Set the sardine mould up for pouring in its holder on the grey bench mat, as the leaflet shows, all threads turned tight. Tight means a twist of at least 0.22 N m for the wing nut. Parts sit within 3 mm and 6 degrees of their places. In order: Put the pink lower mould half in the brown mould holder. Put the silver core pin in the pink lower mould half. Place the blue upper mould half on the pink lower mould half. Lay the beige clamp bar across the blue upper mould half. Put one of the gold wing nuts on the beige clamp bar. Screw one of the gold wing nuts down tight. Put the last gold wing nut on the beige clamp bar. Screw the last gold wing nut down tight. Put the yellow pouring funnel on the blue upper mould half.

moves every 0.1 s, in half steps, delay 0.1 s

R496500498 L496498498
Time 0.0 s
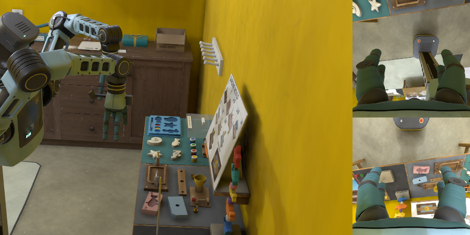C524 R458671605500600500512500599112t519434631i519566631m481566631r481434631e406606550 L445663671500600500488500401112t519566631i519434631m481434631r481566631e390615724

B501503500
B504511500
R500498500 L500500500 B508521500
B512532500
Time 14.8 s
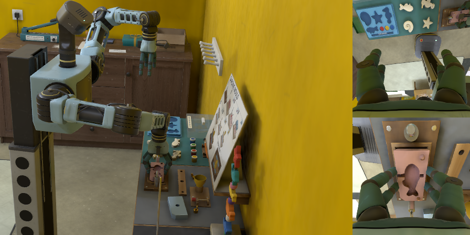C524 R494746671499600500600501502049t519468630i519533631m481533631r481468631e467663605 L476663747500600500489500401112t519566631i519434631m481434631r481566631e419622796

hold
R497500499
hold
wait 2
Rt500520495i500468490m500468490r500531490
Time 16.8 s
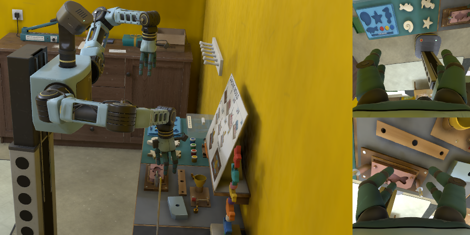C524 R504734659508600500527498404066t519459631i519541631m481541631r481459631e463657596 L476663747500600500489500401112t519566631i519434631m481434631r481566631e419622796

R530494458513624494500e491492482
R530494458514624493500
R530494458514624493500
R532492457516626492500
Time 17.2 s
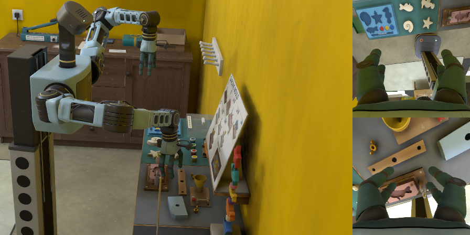C524 R509734652512599501454506411066t519459631i519541631m481541631r481459631e461655592 L476663747500600500489500401112t519566631i519434631m481434631r481566631e419622796

R532492457517624493500
R530494458520624494500
R528494459522624493500
R531494460522624493500
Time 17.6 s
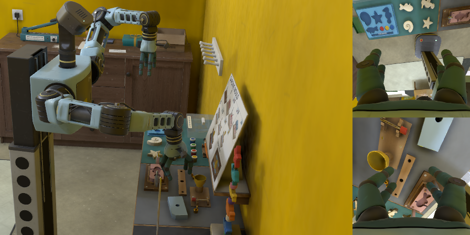C524 R515732644516599501407516467066t519459631i519541631m481541631r481459631e459656588 L476663747500600500489500401112t519566631i519434631m481434631r481566631e419622796

R531492460523624492500e490498485
R530494458524624493500e491498487
R530494458526624492500
R530494458529622493500
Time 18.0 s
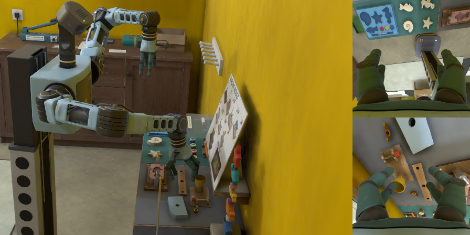C524 R521731637521598500411519541066t519459631i519541631m481541631r481459631e457656585 L476663747500600500489500401112t519566631i519434631m481434631r481566631e419622796

R531494460529620493500
R528494459529616493500
R526494463527608494500
R520494469524590493500
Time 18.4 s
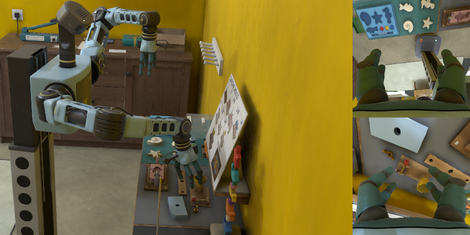C524 R526731631525597500460510591066t519459631i519541631m481541631r481459631e456657583 L476663747500600500489500401112t519566631i519434631m481434631r481566631e419622796

R516494477519568497500e498502497
R508496487512540497500e500496500
R503498493
R501498497502506499500
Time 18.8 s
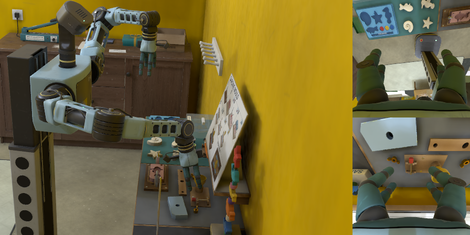C524 R529730627528596501497500600066t519459631i519541631m481541631r481459631e455658582 L476663747500600500489500401112t519566631i519434631m481434631r481566631e419622796

hold
hold
hold
R500510500t500511500i500488500m500488500r500512500
R503520501
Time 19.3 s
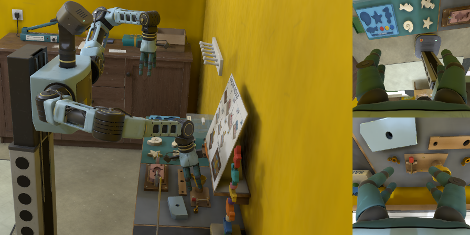C524 R530730627528596500499500600066t519459631i519541631m481541631r481459631e455657582 L476663747500600500489500401112t519566631i519434631m481434631r481566631e419622796

R506528501500498500500t500511500i500488500m500488500r500512500
R506528501t500512500i500488500m500488500r500512500
R506530498t500507500i500494500m500494500r500506500
R506528498t500508498i500488497m500488497r500512497
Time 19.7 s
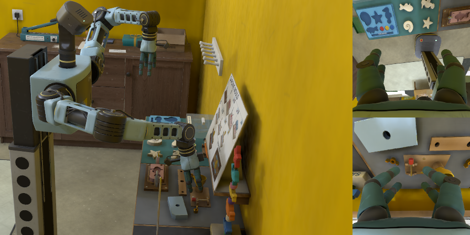C524 R531734627527596501498500600039t519473632i519528631m481528631r481472631e456659583 L476663747500600500489500401112t519566631i519434631m481434631r481566631e419622796

R506530498t500505500i500495500m500495500r500505500
R506528501t500506498i500493498m500493498r500507498
R507528500t500514495i500480493m500480493r500519493
R507528500t500504499i500495499m500494499r500505499
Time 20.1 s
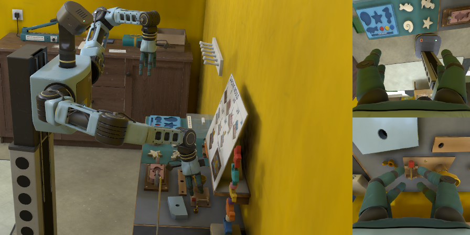C524 R532739627527596501498500600023t519480631i519520630m481520630r481481630e457662585 L476663747500600500489500401112t519566631i519434631m481434631r481566631e419622796

R507530500t500508497i500487495m500487495r500513495
R507528500t500492503i500510504m500510504r500490504
R504530499
R504526499m500511504
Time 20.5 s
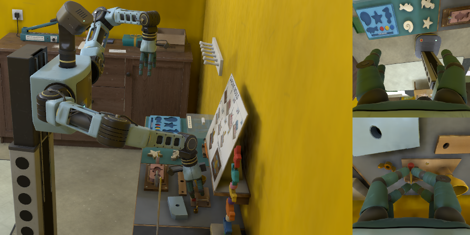C524 R534744627527596501498500600003t519489628i519508627m481508627r481492627e459665587 L476663747500600500489500401112t519566631i519434631m481434631r481566631e419622796

R502518499
R502508499
hold
hold
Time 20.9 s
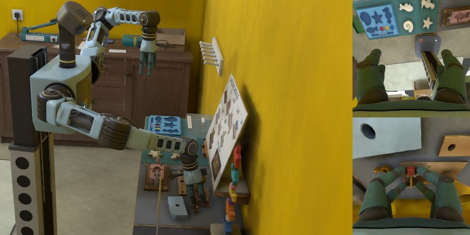C524 R534748627527596501498500600021t519481631i519518631m481518631r481481631e459667588 L476663747500600500489500401112t519566631i519434631m481434631r481566631e419622796

hold
Rt500504500i500495500m500495500r500504500
hold
Rt500504500i500495500m500495500r500504500
R497500499t500504500i500496500m500496500r500504500
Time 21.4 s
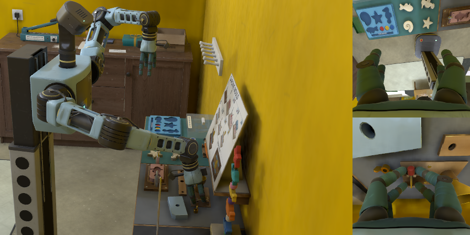C524 R535748627528596501498500600014t519484631i519515631m481515631r481484631e459667588 L476663747500600500489500401112t519566631i519434631m481434631r481566631e419622796

Rt500501500i500499500m500498500r500501500
Rt500503499i500494498m500494498r500505498
Rt500506497i500489495m500490495r500510496
Rt500508497i500487495m500488495r500511496
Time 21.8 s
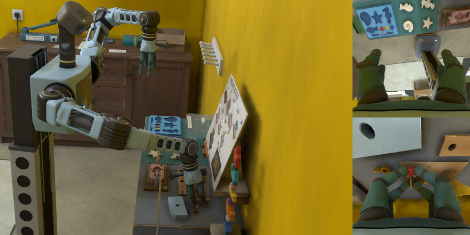C524 R535748627528596501498500600010t519486631i519513631m481510630r481488630e459667588 L476663747500600500489500401112t519566631i519434631m481434631r481566631e419622796

R497494499m500492496
R493474500i500488495
R486450500r500506498
R473422506
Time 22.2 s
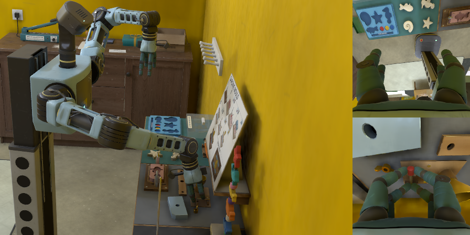C524 R534746627528596501498500600009t519487630i519512631m481505628r481493628e459667588 L476663747500600500489500401112t519566631i519434631m481434631r481566631e419622796

R456406517
R435416543e483446478
R415438571498500501500e493458493
R405468592e503468508
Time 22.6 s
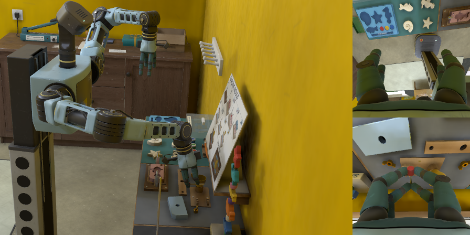C524 R526732632528596501498500600009t519487630i519512631m481506628r481493629e456659583 L476663747500600500489500401112t519566631i519434631m481434631r481566631e419622796

R400486603
R401498607
R401500607
R405502602
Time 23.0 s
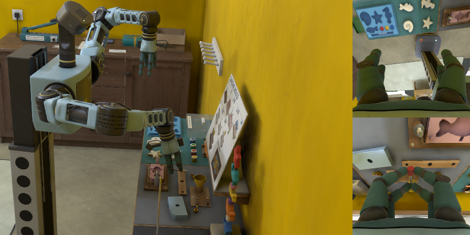C524 R510729649528596500498501600009t519487630i519512631m481506628r481493629e457655585 L476663747500600500489500401112t519566631i519434631m481434631r481566631e419622796

R407504598501498502500e527554540
R415512593e516640535
R421524584e499696542
R440538562e484682544
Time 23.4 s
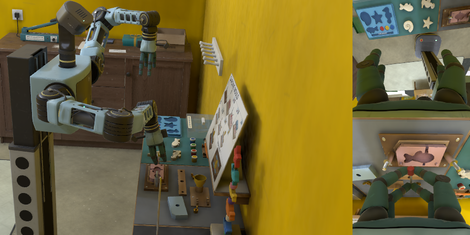C524 R495730666528596500497501600009t519487630i519512631m481506628r481493629e462663592 L476663747500600500489500401112t519566631i519434631m481434631r481566631e419622796

R459548539e479626533
R479542519
R490526507
hold
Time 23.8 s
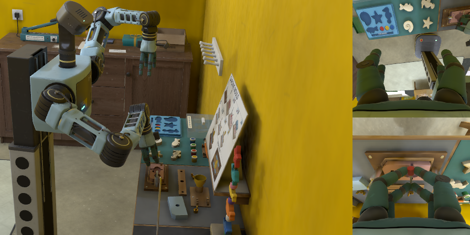C524 R488738673527596500497501600009t519487630i519512631m481506628r481493629e459687598 L476663747500600500489500401112t519566631i519434631m481434631r481566631e419622796

hold
hold
R497500499
R496506501500502500500
R494516499e492516503
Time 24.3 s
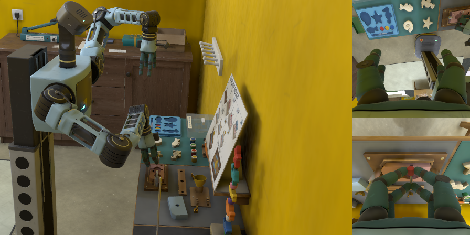C524 R488738673527596500497501600009t519487630i519512631m481506628r481493629e459688598 L476663747500600500489500401112t519566631i519434631m481434631r481566631e419622796

R494526499
R496530498502502499500
R497528499
R499522498
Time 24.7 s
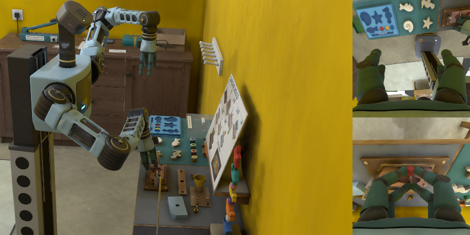C524 R488743674528596500499500600009t519487630i519512631m481506628r481493629e458691599 L476663747500600500489500401112t519566631i519434631m481434631r481566631e419622796

R501514497
R502506499
R502500499
hold
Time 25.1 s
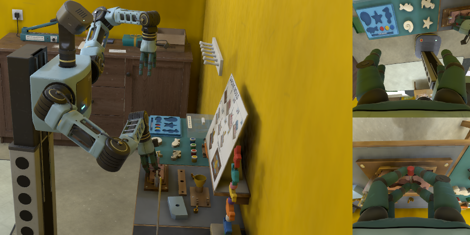C524 R488745673528596500499500600009t519487630i519512631m481506628r481493629e457692598 L476663747500600500489500401112t519566631i519434631m481434631r481566631e419622796

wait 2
Rt500496500i500502500m500494498
Rt500497499
Rt500497499
Rt500496499i500502499
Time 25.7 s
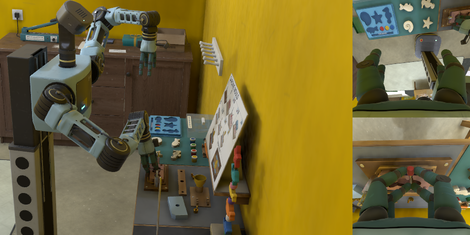C524 R488745674528596500499500600013t519484630i519513631m481506628r481493629e457692599 L476663747500600500489500401112t519566631i519434631m481434631r481566631e419622796

Rt500496500
Rt500497501i500503500
Ri500504501
Rt500499501i500505501
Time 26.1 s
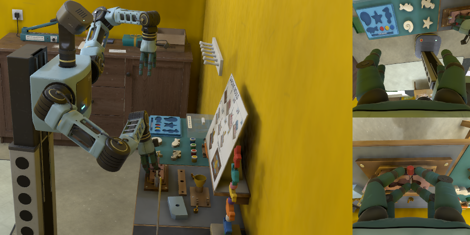C524 R488745674528596500499500600018t519480630i519515630m481505629r481493629e457692599 L476663747500600500489500401112t519566631i519434631m481434631r481566631e419622796

Rt500499501i500505501
hold
hold
Rt500503501i500498500
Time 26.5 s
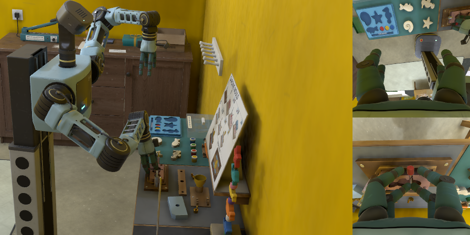C524 R488745674528596500499500600025t519479631i519520631m481505629r481493629e457692599 L476663747500600500489500401112t519566631i519434631m481434631r481566631e419622796

Ri500498501
Rt500504500
Rt500505500i500498501
Rt500505499i500497500
Rt500505499i500496499
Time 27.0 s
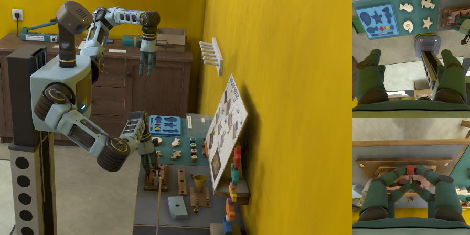C524 R488745674528596500499500600019t519483632i519518632m481505629r481493629e457692599 L476663747500600500489500401112t519566631i519434631m481434631r481566631e419622796

Rt500504499i500496499
Rt500504500i500496500
Rt500504500i500497500
Rt500504500
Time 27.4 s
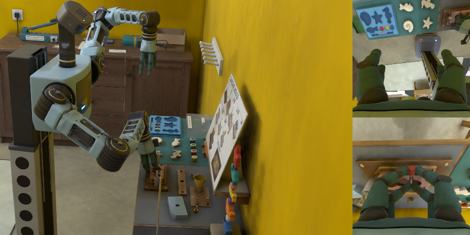C524 R488745673528596500499500600011t519488631i519515632m481505629r481493629e457692599 L476663747500600500489500401112t519566631i519434631m481434631r481566631e419622796

Rt500505499i500496499
hold
Rt500505498i500495498
hold
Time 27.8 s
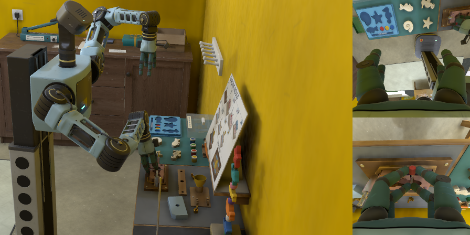C524 R488745674528596500499500600010t519489632i519515632m481505629r481493629e457692599 L476663747500600500489500401112t519566631i519434631m481434631r481566631e419622796

Rt500497499i500502499
hold
Rt500497499i500503500
Rt500496499i500504500
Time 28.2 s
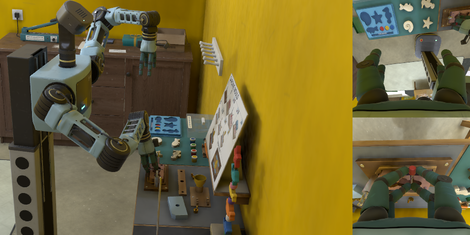C524 R488745674528596500499500600013t519487631i519517632m481505629r481493629e457692599 L476663747500600500489500401112t519566631i519434631m481434631r481566631e419622796

Rt500495500
Rt500494501
Rt500495501
hold
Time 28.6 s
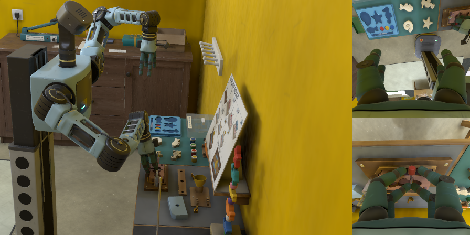C524 R488745674528596500499500600022t519482631i519520632m481505629r481493629e457692599 L476663747500600500489500401112t519566631i519434631m481434631r481566631e419622796

hold
hold
Rt500504501i500498501
hold
Rt500504500i500497500
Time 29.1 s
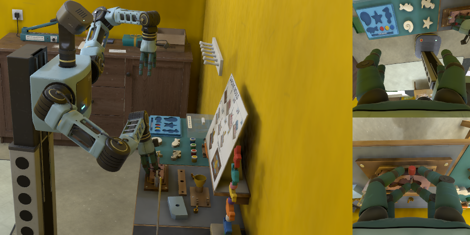C524 R488745674528596500499500600023t519481632i519520632m481505629r481493629e457692599 L476663747500600500489500401112t519566631i519434631m481434631r481566631e419622796

Rt500506499i500496499
Rt500506499i500496499
hold
Ri500497500
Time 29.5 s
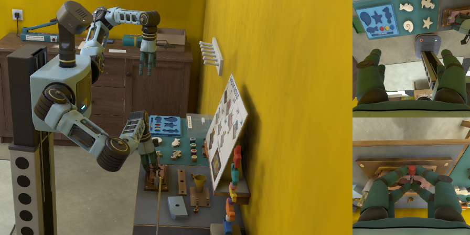C524 R488745674528596500499500600012t519487631i519516632m481505629r481493629e457692599 L476663747500600500489500401112t519566631i519434631m481434631r481566631e419622796

Rt500502500i500497500
Rt500503500
Ri500497500
Rt500504499i500496499
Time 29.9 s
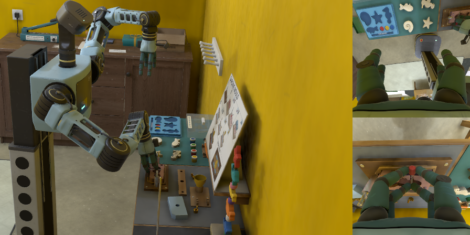C524 R488745674528596500499500600011t519489632i519516632m481505629r481493629e457692599 L476663747500600500489500401112t519566631i519434631m481434631r481566631e419622796

Rt500504498i500495499
Rt500503498i500494498
hold
hold
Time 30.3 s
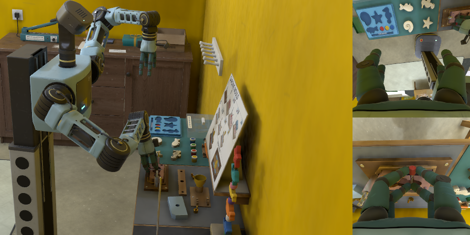C524 R488745673528596500499500600010t519489631i519515632m481505629r481493629e457692599 L476663747500600500489500401112t519566631i519434631m481434631r481566631e419622796

R502498499
hold
hold
hold
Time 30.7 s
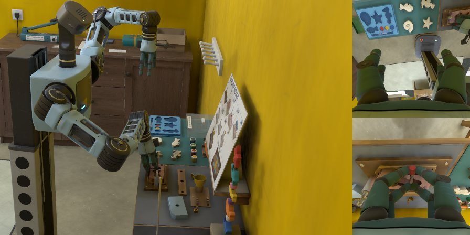C524 R489745674528596500499500600010t519489631i519515632m481505629r481493629e457692599 L476663747500600500489500401112t519566631i519434631m481434631r481566631e419622796

R499500498t500496500i500503500
Rt500497499i500502500
Rt500497499
Rt500496499i500502499
Rt500494501
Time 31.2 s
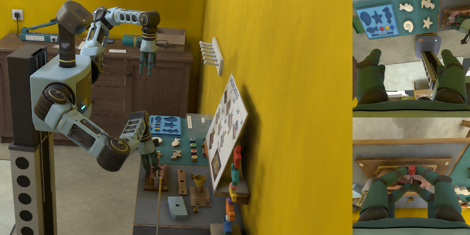C524 R489745674528596500499500600015t519486630i519517632m481505629r481493629e457692599 L476663747500600500489500401112t519566631i519434631m481434631r481566631e419622796

Rt500494501i500502499
Ri500503500
hold
Ri500502500
hold
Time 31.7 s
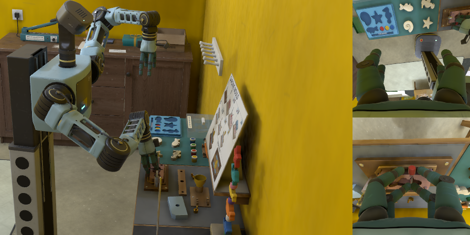C524 R489745674528596500499500600025t519479631i519520631m481505629r481493629e457692599 L476663747500600500489500401112t519566631i519434631m481434631r481566631e419622796

hold
R499486498m500516502r500486502
R496472498
R492452496498498501500m500514502
R488436489497492502500r500494501
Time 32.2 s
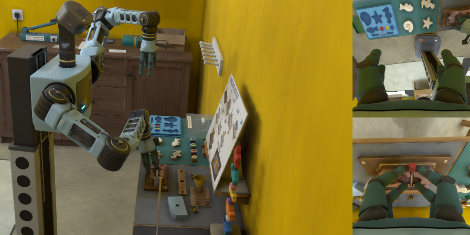C524 R489742673528596500499500600025t519479631i519521631m481517630r481483630e457691599 L476663747500600500489500401112t519566631i519434631m481434631r481566631e419622796

R495422465492472506500
R509418434487446509500
R534438400480418513500
R553464378477398516500
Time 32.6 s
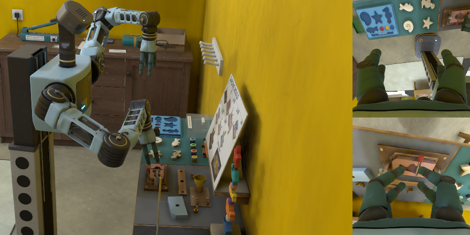C524 R489730667524597500479505598025t519479631i519521631m481521631r481480631e458685594 L476663747500600500489500401112t519566631i519434631m481434631r481566631e419622796

R567486366478388517500
R570494364481384518500
R572498363483384518500
R571498366485384517500
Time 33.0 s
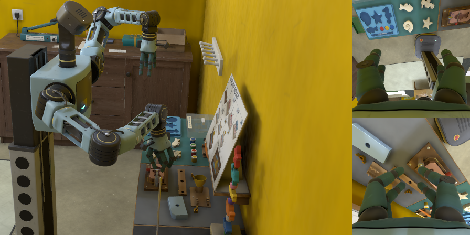C524 R500727644513599501423510563025t519479631i519521631m481521631r481479631e452677580 L476663747500600500489500401112t519566631i519434631m481434631r481566631e419622796

R567502371489388517500
R561508382493396514500
R546518407495418511500
R531526436497442507500
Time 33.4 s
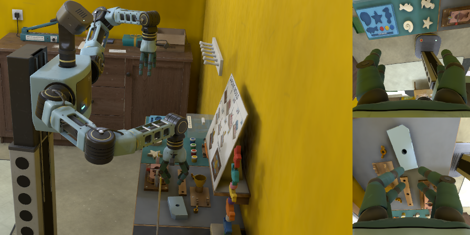C524 R510728625503600501401503510025t519479631i519521631m481521631r481479631e449673576 L476663747500600500489500401112t519566631i519434631m481434631r481566631e419622796

R515522466498468504500
hold
hold
hold
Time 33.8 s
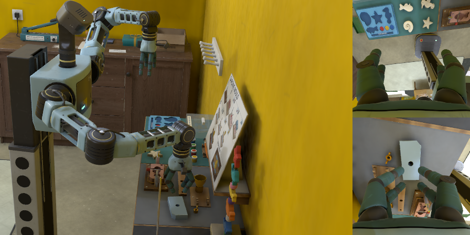C524 R515731616499600500401500484026t519479631i519521631m481521631r481479631e449673576 L476663747500600500489500401112t519566631i519434631m481434631r481566631e419622796

hold
hold
hold
R498500501
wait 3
R500518500t500488500i500512500m500512500r500488500
R501538502t500479500i500521500m500521500r500479500
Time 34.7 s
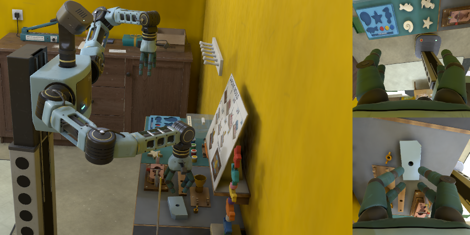C524 R515731617500600500401500484026t519479631i519521631m481521631r481479631e450673576 L476663747500600500489500401112t519566631i519434631m481434631r481566631e419622796

R501554502
R498560501
R498560501501500497500
R497558499
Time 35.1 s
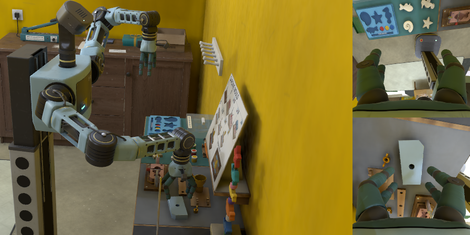C524 R515739617500600500401500484064t519459631i519540631m481540631r481461631e450676578 L476663747500600500489500401112t519566631i519434631m481434631r481566631e419622796

R497550499
R497540499r500499500
R499524498
hold
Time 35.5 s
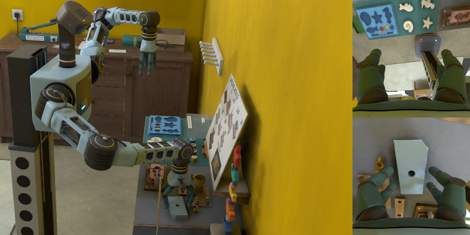C524 R515748617500600500401500484067t519458631i519541631m481542631r481459631e450680579 L476663747500600500489500401112t519566631i519434631m481434631r481566631e419622796

hold
hold
hold
Rt500505500i500495500m500495500r500505500
hold
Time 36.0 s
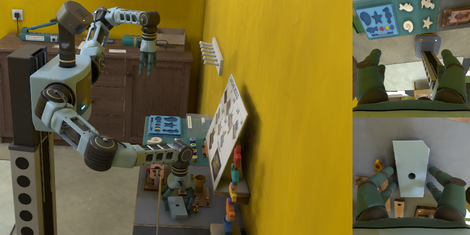C524 R515750617501600500401501484067t519458631i519541631m481542631r481458631e450680579 L476663747500600500489500401112t519566631i519434631m481434631r481566631e419622796

Rt500505500m500495500r500505500
Rt500505500i500495500m500495500r500505500
Rt500505500i500495500m500495500r500505500
Rt500505500i500495500m500495500r500505500
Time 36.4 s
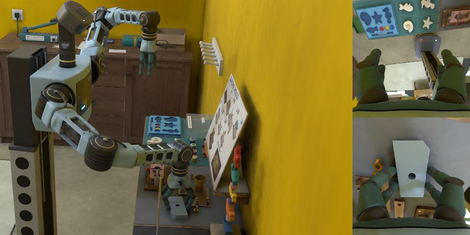C524 R515750617501600500401501484055t519465631i519536631m481536631r481464631e450680579 L476663747500600500489500401112t519566631i519434631m481434631r481566631e419622796

Rt500500501i500501500m500501500r500505500
Rt500510498i500485497m500485497r500515497
Rt500520495i500469491m500469492r500530491
Rt500528491i500457483m500457484r500540484
R498484501
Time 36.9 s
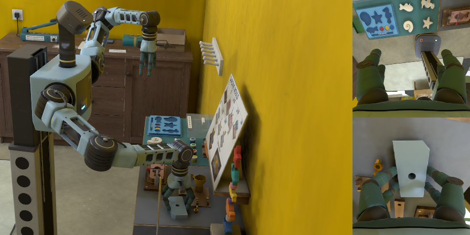C524 R515750617501600500401501484050t519468631i519534631m481534631r481468631e450680579 L476663747500600500489500401112t519566631i519434631m481434631r481566631e419622796

R498460501
R497426502m500459484
R495394503
R489378519
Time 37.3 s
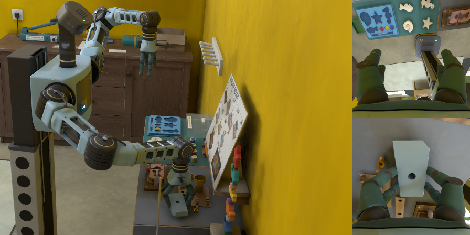C524 R515745617501600500401501484049t519468631i519534631m481534631r481468631e449678578 L476663747500600500489500401112t519566631i519434631m481434631r481566631e419622796

R478382551500504500500
R466406586500506500500
R454442615499508503500e530480530
R446472632499508503500
